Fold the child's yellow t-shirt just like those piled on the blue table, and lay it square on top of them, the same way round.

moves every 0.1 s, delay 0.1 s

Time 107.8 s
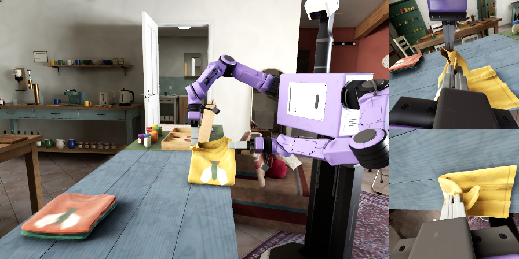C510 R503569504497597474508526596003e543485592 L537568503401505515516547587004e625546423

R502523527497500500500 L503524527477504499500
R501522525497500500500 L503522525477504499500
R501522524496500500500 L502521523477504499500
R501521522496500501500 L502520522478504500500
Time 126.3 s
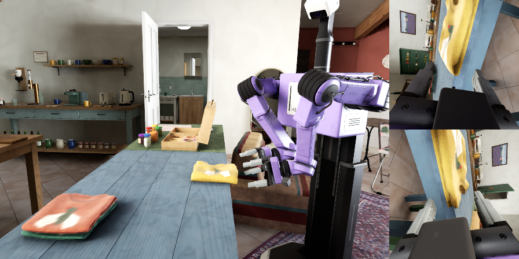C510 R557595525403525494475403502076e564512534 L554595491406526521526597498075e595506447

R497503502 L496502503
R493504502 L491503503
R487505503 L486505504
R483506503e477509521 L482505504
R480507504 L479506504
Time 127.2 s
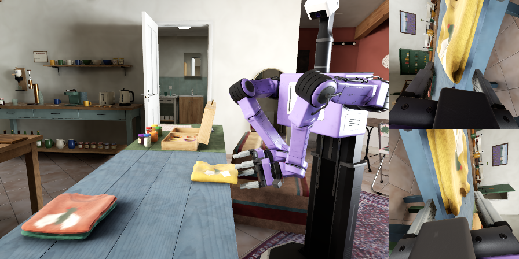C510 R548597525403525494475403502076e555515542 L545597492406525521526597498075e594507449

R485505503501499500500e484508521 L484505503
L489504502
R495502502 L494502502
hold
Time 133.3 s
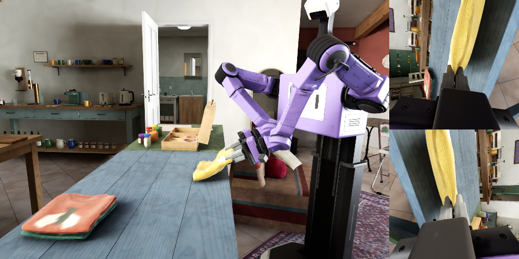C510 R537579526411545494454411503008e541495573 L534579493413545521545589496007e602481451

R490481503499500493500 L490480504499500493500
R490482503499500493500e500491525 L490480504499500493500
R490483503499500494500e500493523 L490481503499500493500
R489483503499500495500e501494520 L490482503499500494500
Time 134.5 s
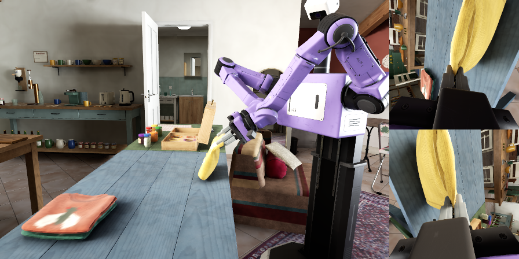C510 R529564527421560492439421505008e543487600 L526564494422560520560580495007e612464460

hold
hold
hold
hold
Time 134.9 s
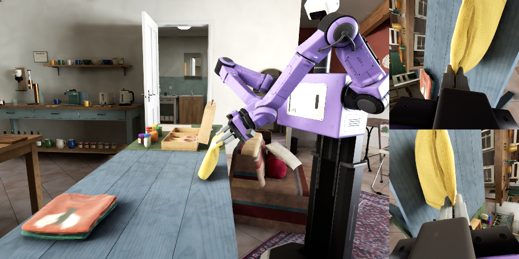C510 R528563527421561492438421505008e543487602 L525563494423561520561579495007e612463461

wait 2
R498501504 L499499503
L499498503
hold
R498501504
hold
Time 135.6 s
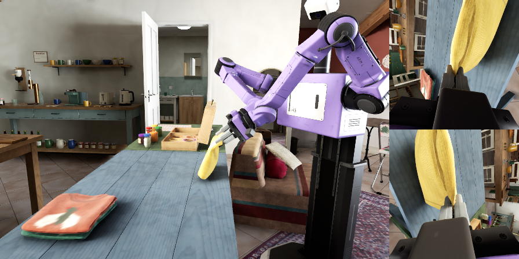C510 R528563527421561492438421505008e543487602 L525563494423561520561579495007e612463461

hold
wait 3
R499497503 L500496502
R498493503 L499492502
R497487502 L497486502500500499500
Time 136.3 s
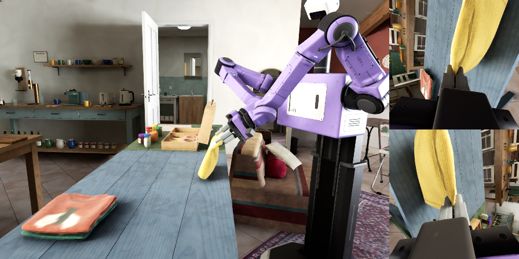C510 R528563527421561493438421505008e543487603 L525563494423561520561579495007e612463461

R495483501500500499500e501493492 L496482502
R494479500e502492493 L495478500
R493477499e502491493 L494475499500500499500
R493475498500500499500e503489491 L494473497
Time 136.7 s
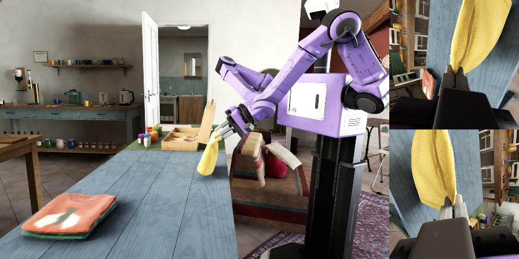C510 R527558526422562492438422505008e544486605 L524558493424561520562579495007e615460462

R493474496e503488488 L493472496500500498500
R493474494500500499500 L493473493
R492476492 L493474492
R492478490499500499500 L493477490
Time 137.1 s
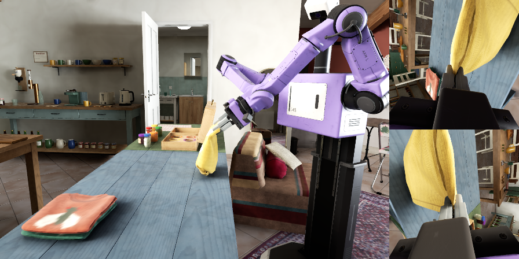C510 R525550524422563492437423505008e546484608 L522550491424562520563578495007e619456464

R493481490 L494479490500500499500
R494484491500500499500 L495483490
R496488493 L496486493
R497492496 L498491497
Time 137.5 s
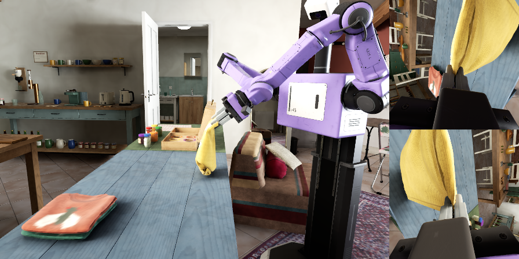C510 R523544521423563492436423505008e547481608 L520543487425563520563577495007e623454464

hold
hold
hold
L500499502
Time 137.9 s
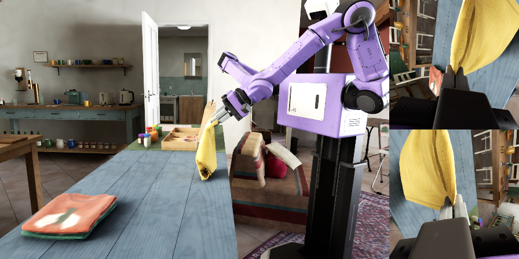C510 R522542519423564492436423505008e547480607 L520542486425563520564577495007e624453463

hold
hold
hold
hold
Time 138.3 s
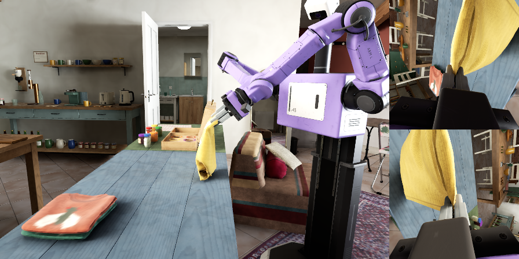C510 R522542519423564492436423505008e547480607 L520542486425563520563577495007e624453463

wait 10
R500497503 L500495503499501499500
R500492503500501499500 L500490504
R501485504499502498500 L499484504499502498500
R502480505499503497500e502490485 L499479505500503497500
R502476505499504496500e503489485 L498475505500504496500
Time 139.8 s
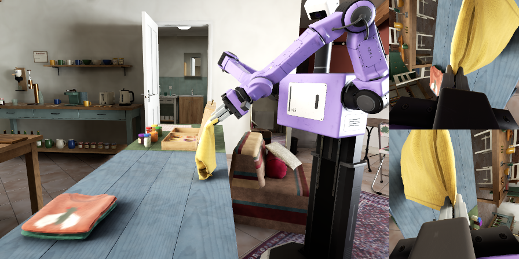C510 R522540519424564493435424505008e548479607 L520540486426564520564577494007e625452464

R503474505500505495500 L498472506500505495500
R503472505500506495500 L497471506499506494500
R504472506499506494500 L497471507499507494500e506499490
R505473507499507494500 L497472508499507494500e503500490
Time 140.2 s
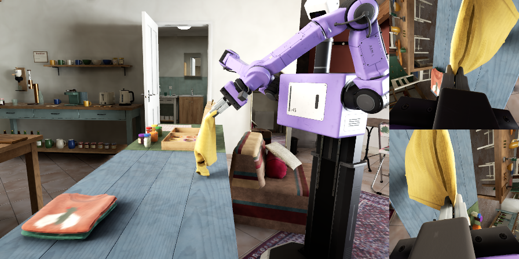C510 R523533520427568496432427509008e550476609 L519532487430567523567574491007e628451466

R505475508499508494500 L497473509499508494500
R506478508499509494500 L497476510498508494500
R506481507499509494500 L497479509498509494500
R505485506499508495500 L498484508498508494500
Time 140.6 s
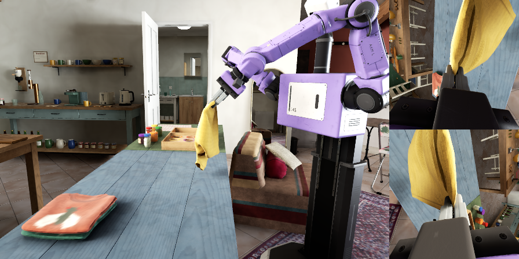C510 R525525521431572501429431515008e553472609 L518524489436572528571569484007e629450468

R505488505499506495500 L498487507499506495500
R503492504499504497500 L499492505499504497500
R502496504
hold
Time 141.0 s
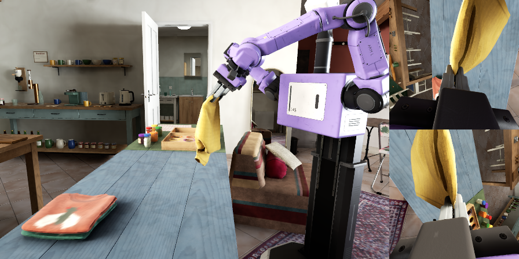C510 R526520522435576505427435521008e556469609 L517520490442576531573565479007e628450469

hold
hold
hold
hold
hold
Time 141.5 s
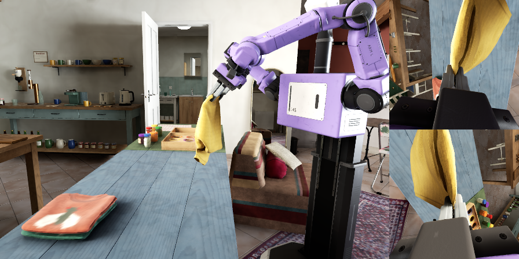C510 R526520522435576505426436521008e556468609 L517519491443576531573564478007e628450468

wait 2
B500500501
B501500507
B502500518
B503500530
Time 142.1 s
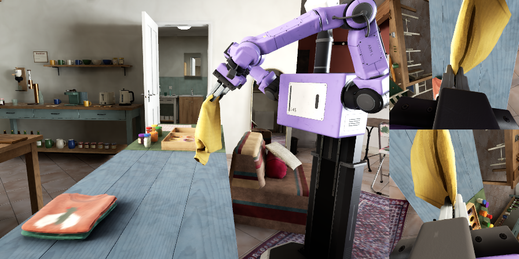C510 R526520522435576505426436521008e556468608 L517519490443576531573564478007e628450468

R500501501 L501500500 B503500541
B504500550
R501500501 B505500559
R501500500e497499477 L502499500 B506500566
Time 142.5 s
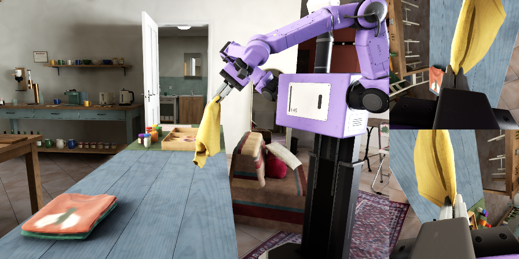C510 R528520508435576498424436513008e548468597 L522519476440576525575564486007e635450465

Re498500479 B507501573
B507501578
B507501582
B508501585
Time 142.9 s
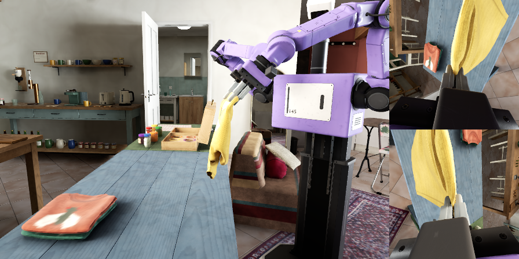C510 R533520484437576484423436498008e538467570 L534519451436576512577564501007e651450460

B509501586
B508501585
L501501501 B507501583
R504500499500499500500 B507501580
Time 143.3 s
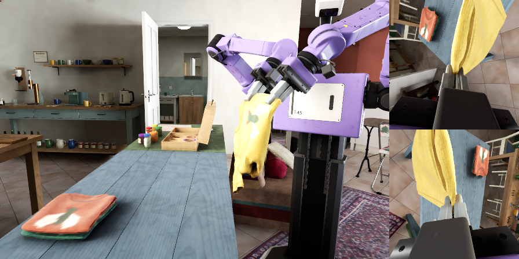C510 R548520455442576470426436480007e532467540 L557519424435576496574564519007e669450461

B507501575
L510501497501499501500 B506501568
B506501560
L505500501 B505501552
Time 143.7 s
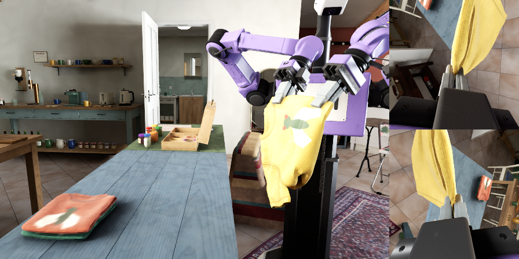C510 R566520434451576458432436464007e535466511 L582519405437576483568564535007e686450464

B504501542
R502500501 B502501530
B502501520
L501500502
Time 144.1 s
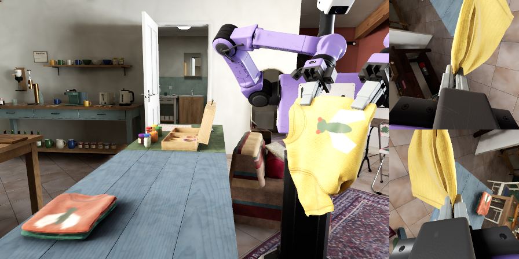C510 R580520423456576452438436455007e539465495 L599519396440576475563564544007e695450468

R500500502 B505501503
B515501499
L502501499500500500500 B529501499
B543500495
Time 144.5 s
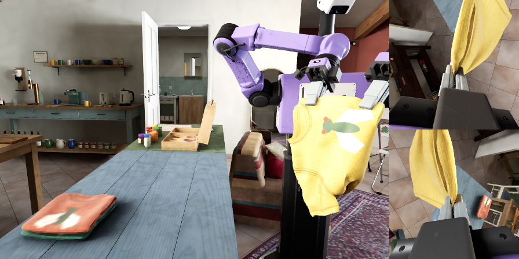C510 R582520421457576450439436454007e539465490 L602518394441576473562565545007e696450467

R501502495501501500500 B554500494
B562500495
R497500500 B566500497
B567500496
